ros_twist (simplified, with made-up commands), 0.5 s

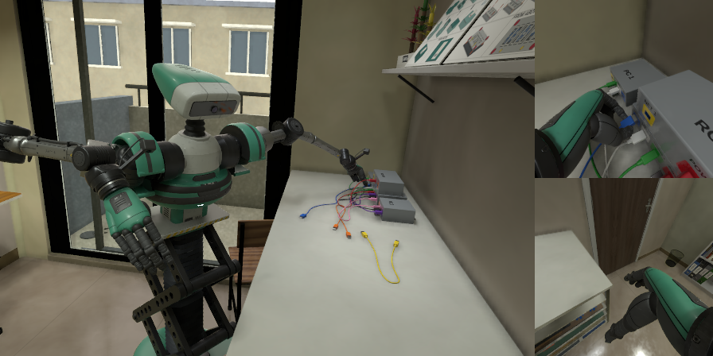R 415 -336 215, 15 44 -88, 94 -34 -1, 96, tips 15 -12 123, 21 106 124, 4 106 125, -13 107 122, -28 104 102. L 184 942 37, 49 26 -83, 48 -88 0, 5, tips 16 -34 124, 15 -62 125, 7 -45 62, -10 -43 56, -22 -42 51. Base. Camera 1011 -661 568, -66 69 -29, 71 70 5

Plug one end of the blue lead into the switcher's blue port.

right_twist: {linear: {x: 0.000, y: 0.000, z: 0.000}, angular: {x: 0.00, y: 0.00, z: 0.00}}
right_gripper: {position: 0.096}
right_thumb: {thumb_x: 0.000, thumb_y: 0.000, thumb_z: 0.000}
right_index: {index_x: 0.000, index_y: 0.000, index_z: 0.000}
right_middle: {middle_x: 0.000, middle_y: 0.000, middle_z: 0.000}
right_ring: {ring_x: 0.000, ring_y: 0.000, ring_z: 0.000}
right_little: {little_x: 0.000, little_y: 0.000, little_z: 0.000}
left_twist: {linear: {x: 0.004, y: 0.002, z: 0.000}, angular: {x: 0.00, y: -0.01, z: -0.09}}
left_gripper: {position: 0.000}
left_thumb: {thumb_x: 0.000, thumb_y: 0.000, thumb_z: 0.000}
left_index: {index_x: 0.000, index_y: 0.000, index_z: 0.000}
left_middle: {middle_x: 0.000, middle_y: 0.000, middle_z: 0.000}
left_ring: {ring_x: 0.000, ring_y: 0.000, ring_z: 0.000}
left_little: {little_x: 0.000, little_y: 0.000, little_z: 0.000}
cmd_vel: {linear: {x: 0.000, y: 0.000}, angular: {z: 0.000}}
